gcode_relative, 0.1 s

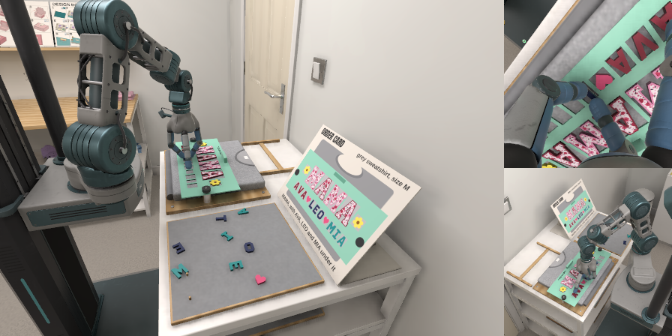R 331 128 75, 0 0 -100, 100 0 0, 11, tips 0 -14 157, 112 0 148, 0 15 158, -112 0 148. Base. Camera 307 -775 507, 26 83 -49, 96 -28 2

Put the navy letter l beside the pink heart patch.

G91 G1 X0.1 Y-0.1 Z-1.0 A0.0 B0.0 C0.5 S0.0
